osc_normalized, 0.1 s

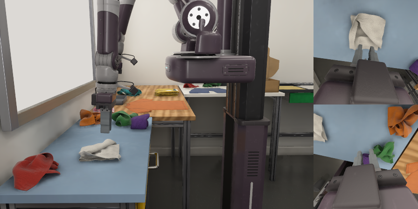R 384 -143 982, 12 6 -99, 42 -91 0, 22. L 357 147 893, 7 0 -100, 0 -100 0, 22. Base. Camera 183 993 1136, 0 -98 -19, -100 0 -1

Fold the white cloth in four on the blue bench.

[0.003, -0.002, -0.001, 0.000, 0.000, 0.000, 0.54, 0.026, 0.000, -0.033, 0.017, -0.008, 0.040, 0.53, 0.000, 0.000, 0.000]
